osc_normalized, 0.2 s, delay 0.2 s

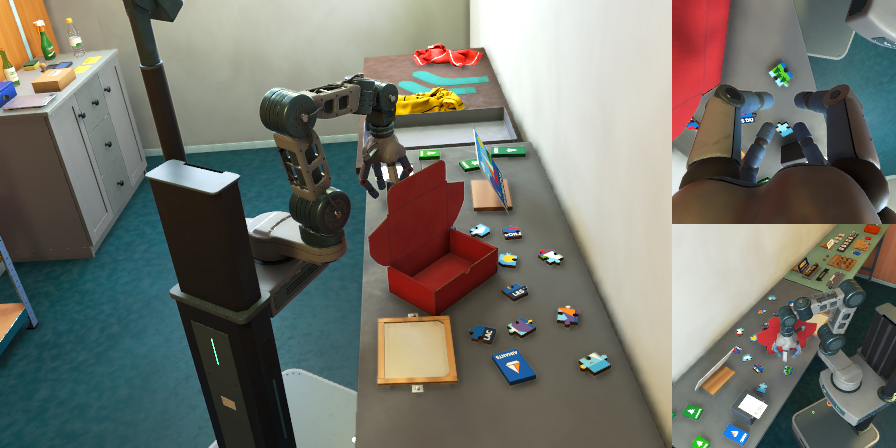R 286 -216 171, 0 0 -100, 60 80 0, 45, tips 0 -32 157, 32 0 157, 0 32 157, -32 0 157. Base. Camera -1035 -1044 1022, 68 52 -52, 55 -83 -11

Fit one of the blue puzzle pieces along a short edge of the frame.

[-0.028, -0.016, -0.254, -0.004, -0.007, -0.080, 0.44, 0.000, 0.000, 0.000, 0.000, 0.000, 0.000, 0.000, 0.000, 0.000, 0.000, 0.000, 0.000, 0.000, 0.000, 0.000]
